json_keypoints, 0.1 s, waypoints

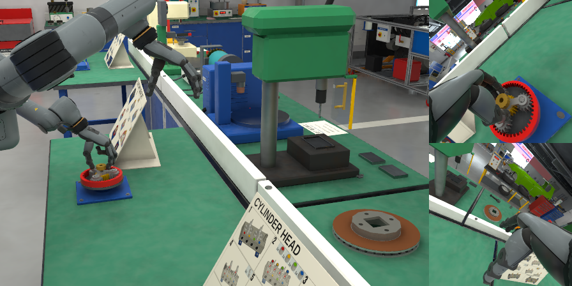R 480 -295 1256, 0 0 -100, 87 -50 0, 96, tips 17 -13 122, 29 106 123, 6 107 125, -18 107 121. L 409 142 917, -2 -2 -100, -91 42 1, 37, tips 17 -20 123, 26 -74 125, 6 -73 125, -13 -41 66. Base. Camera -57 -1397 1559, 48 81 -34, 86 -52 -1
{"right": {"points": [480.1, -294.9, 1376.2, 429.8, -266.5, 1256.1, 530.4, -324.3, 1256.3], "thumb": [16.9, -12.7, 121.9], "index": [29.1, 106.0, 123.5], "middle": [5.6, 107.0, 124.6], "ring": [-18.0, 106.8, 121.1]}, "left": {"points": [411.0, 144.5, 1037.0, 383.1, 154.0, 917.2, 435.0, 130.3, 916.9], "thumb": [16.9, -20.2, 123.5], "index": [26.0, -73.9, 125.0], "middle": [5.6, -73.5, 124.5], "ring": [-13.2, -40.8, 66.0]}, "base": [0.0, 0.0, 0.000]}

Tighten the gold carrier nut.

{"right": {"points": [479.9, -295.7, 1375.6, 429.6, -267.4, 1255.5, 530.3, -324.9, 1255.8]}, "left": {"points": [410.2, 144.7, 1038.2, 386.5, 142.1, 918.2, 434.3, 142.6, 918.3], "thumb": [16.8, -23.7, 123.5], "index": [24.9, -67.6, 125.0], "middle": [5.6, -68.3, 124.5], "ring": [-13.3, -40.5, 66.5]}, "base": [0.0, 0.0, 0.001]}
